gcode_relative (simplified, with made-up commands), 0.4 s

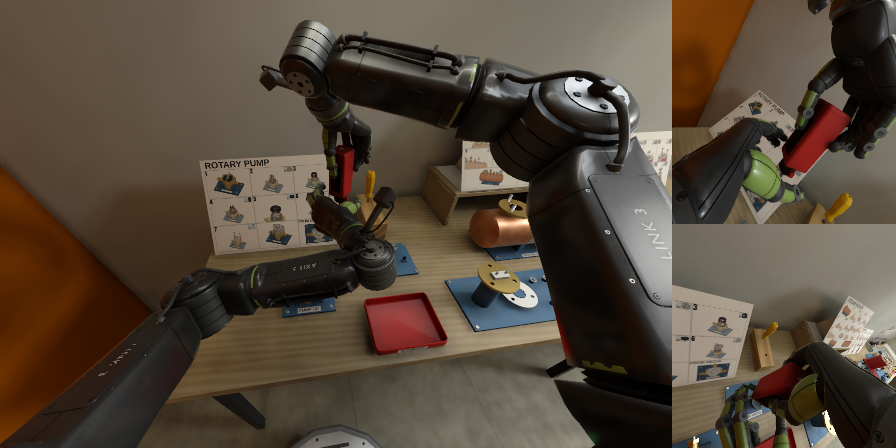R 558 -86 336, 0 0 -100, 76 -65 0, 36, tips 16 21 124, 20 72 126, 4 72 126, -13 64 121, -28 87 110. L 546 -81 268, 91 -34 -26, -39 -90 -19, 72, tips 16 -4 126, 24 -91 126, 6 -91 125, -10 -40 65, -21 -39 58. Base. Head -8 40. Camera 108 -13 560, 75 -10 -65, -14 -99 0

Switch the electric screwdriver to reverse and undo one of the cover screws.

T1 G91 G1 X0.0 Y0.0 Z0.0 A0.0 B0.0 C0.0 S21.1
T1 M100 (thumb) -1.3 0.1 1.0
T2 G91 G1 X0.0 Y0.0 Z0.0 A0.0 B0.0 C0.0 S64.4
T2 M100 (thumb) 0.0 -4.2 0.0
T2 M100 (index) -0.3 4.7 -0.3
T2 M100 (middle) -0.1 5.5 -0.1
